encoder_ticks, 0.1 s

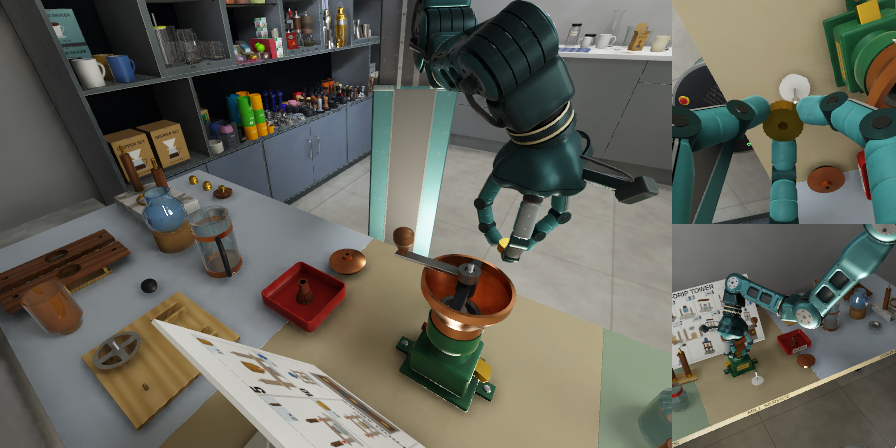R joints -5 26 74 41 -103 90, 507 108 178, 0 0 -100, 24 -97 0, 22, tips 0 -20 151, 16 9 152, -17 10 151. Torso joints 836. Base. Camera 873 -66 447, -81 -15 -56, -16 99 -3
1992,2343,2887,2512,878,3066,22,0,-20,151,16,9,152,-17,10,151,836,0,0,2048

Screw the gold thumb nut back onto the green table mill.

2031,2427,2829,2515,804,3019,8,0,-6,145,-2,-2,141,2,-1,140,836,0,0,2048
